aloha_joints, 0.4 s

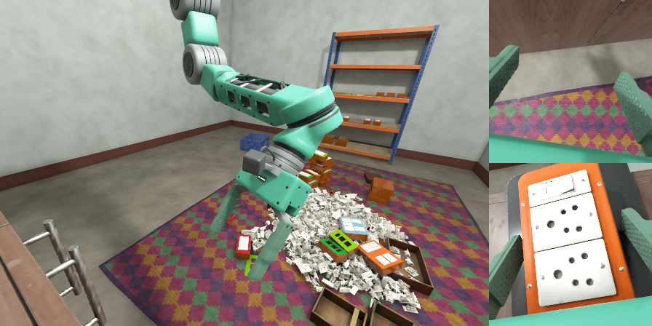R joints 31 16 20 53 58 -67 140, 646 -467 847, 73 20 -66, 26 -96 1, 104. L joints -13 -12 15 81 69 -103 118, 340 12 726, -13 -58 -80, -97 23 -1, 104. Torso joints 333. Base. Camera 507 -173 975, -59 71 -39, 76 65 3
[-0.223, -0.215, 0.258, 1.422, 1.197, -1.791, 2.052, 1.00, 0.535, 0.285, 0.342, 0.922, 1.020, -1.172, 2.436, 1.00, 0.333, 0.000, 0.000, 0.000]

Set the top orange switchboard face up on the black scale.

[-0.223, -0.215, 0.258, 1.422, 1.197, -1.791, 2.052, 1.00, 0.541, 0.258, 0.369, 0.954, 1.021, -1.206, 2.465, 1.00, 0.333, 0.000, 0.000, 0.000]
